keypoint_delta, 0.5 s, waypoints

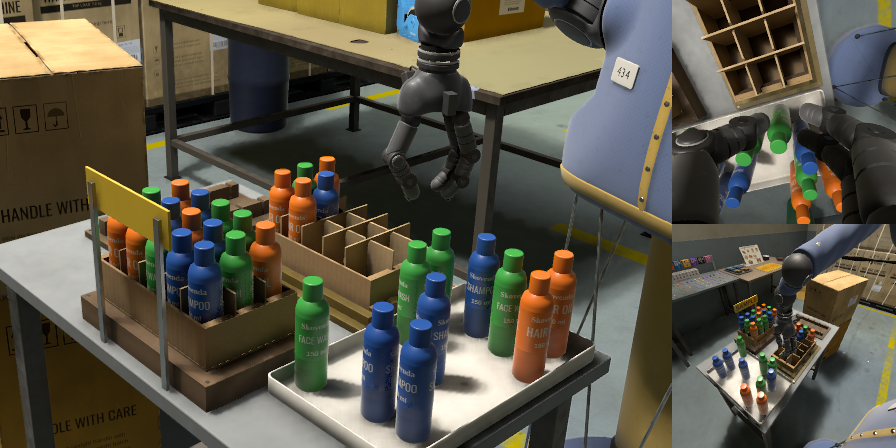R 152 492 1270, 0 100 1, 92 0 39, 30, tips 0 -27 176, 15 25 178, -15 26 178. Base. Camera 706, 1 40 91, 100 -3 0

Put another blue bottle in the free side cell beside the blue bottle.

R580512430500501489501501506t500500500i500500500m500500500 B500500500
